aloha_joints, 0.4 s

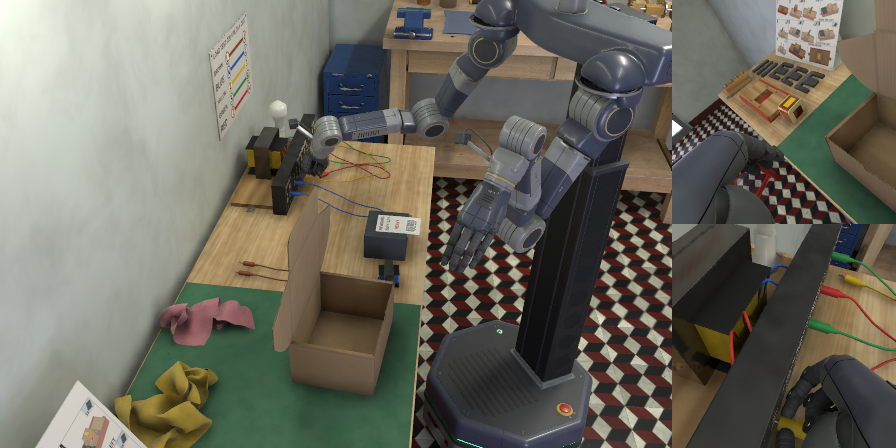R joints 51 35 -51 63 -4 -77 128, 528 -484 32, 50 -2 -87, -48 -84 -26, 1, tips 15 37 105, 19 60 109, 7 45 63, -10 43 56, -22 42 51. L joints -1 34 19 123 -15 -116 13, 448 302 306, 13 -17 -98, -78 -63 0, 96, tips 15 12 123, 21 -106 124, 4 -106 125, -13 -107 122, -28 -104 102. Torso joints 667. Base. Camera 1038 1193 1089, -29 -77 -57, -93 36 -1
[-0.023, 0.598, 0.340, 2.148, -0.258, -2.016, 0.229, 1.00, 0.015, 0.012, 0.123, 0.021, -0.106, 0.124, 0.004, -0.106, 0.125, -0.013, -0.107, 0.122, -0.028, -0.104, 0.102, 0.896, 0.607, -0.883, 1.098, -0.077, -1.347, 2.240, 0.01, 0.015, 0.037, 0.105, 0.019, 0.060, 0.109, 0.007, 0.045, 0.063, -0.010, 0.043, 0.056, -0.022, 0.042, 0.051, 0.667, 0.000, 0.000, 0.000]

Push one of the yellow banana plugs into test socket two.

[-0.022, 0.598, 0.341, 2.153, -0.257, -2.020, 0.227, 1.00, 0.015, 0.012, 0.123, 0.021, -0.106, 0.124, 0.004, -0.106, 0.125, -0.013, -0.107, 0.122, -0.028, -0.104, 0.102, 0.941, 0.548, -0.896, 1.176, -0.111, -1.368, 2.224, 0.05, 0.016, 0.034, 0.105, 0.017, 0.063, 0.108, 0.007, 0.044, 0.063, -0.010, 0.043, 0.056, -0.021, 0.041, 0.052, 0.666, 0.000, 0.000, 0.000]
